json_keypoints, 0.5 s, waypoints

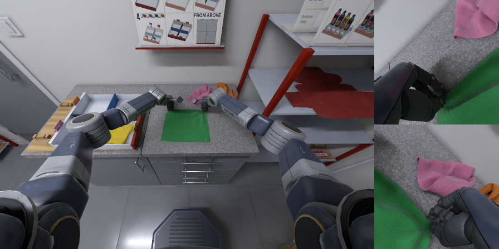R 703 -110 14, 2 0 -100, 99 12 2, 0, tips 16 47 122, 26 54 125, 3 47 122, -10 43 56, -22 42 51. L 710 108 15, 2 -1 -100, -99 12 -2, 0, tips 20 -47 122, 27 -57 126, 5 -44 120, -10 -43 56, -22 -42 51. Base. Head 0 52. Camera 107 1 635, 61 0 -79, 0 -100 0
{"right": {"points": [701.1, -110.3, 133.8, 693.2, -111.2, 13.7, 713.1, -108.8, 14.0], "thumb": [16.4, 46.7, 121.5], "index": [26.0, 54.3, 124.6], "middle": [3.0, 47.4, 121.6], "ring": [-10.0, 42.8, 56.1], "little": [-21.6, 41.5, 51.3]}, "left": {"points": [708.1, 108.7, 135.3, 700.1, 108.8, 15.1, 719.9, 106.4, 15.5], "thumb": [20.1, -46.7, 121.9], "index": [27.1, -57.5, 126.4], "middle": [5.0, -44.3, 119.9], "ring": [-10.5, -42.6, 56.1], "little": [-21.7, -41.6, 51.2]}, "base": [0.0, 0.0, 0.000], "head": [0.000, 0.908]}

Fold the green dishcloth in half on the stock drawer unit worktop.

{"right": {"points": [699.5, -111.2, 139.6, 690.7, -112.6, 19.5, 710.5, -110.1, 19.6], "thumb": [19.7, 73.7, 105.7], "index": [20.1, 37.9, 116.7], "middle": [5.4, 39.1, 116.5], "ring": [-10.1, 43.0, 55.9], "little": [-20.8, 41.3, 51.4]}, "left": {"points": [706.6, 106.7, 139.9, 697.3, 107.5, 19.9, 717.2, 105.1, 20.0], "thumb": [20.3, -74.3, 105.7], "index": [19.1, -34.9, 116.5], "middle": [4.6, -38.5, 116.0], "ring": [-10.7, -42.9, 55.7], "little": [-21.2, -41.6, 51.2]}, "base": [0.1, 0.0, 0.000]}
